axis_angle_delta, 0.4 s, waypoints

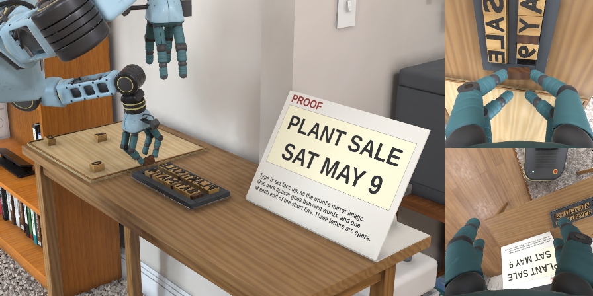R 343 -280 425, 0 0 -100, 0 100 0, 112, tips 19 -66 131, 19 66 131, -19 66 131, -19 -66 131. L 382 197 63, 14 7 -99, -90 -41 -16, 30, tips 18 23 131, 19 -23 131, -19 -17 130, -19 18 130. Base. Camera 47 -1586 736, 28 90 -34, 95 -30 0

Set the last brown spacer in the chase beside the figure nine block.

right position: 0.0 0.0 0.0; rotation: -0.73 -0.65 -0.21 0.1; thumb: 0.0 0.0 0.0; index: 0.0 0.0 0.0; middle: 0.0 0.0 0.0; ring: 0.0 0.0 0.0
left position: -0.4 -0.5 -0.2; rotation: -0.07 -0.03 -1.00 2.7; gripper: 1.6; thumb: 0.0 -0.5 -0.1; index: 0.0 0.8 -0.2; middle: 0.0 0.0 -0.1; ring: 0.0 -0.1 -0.1
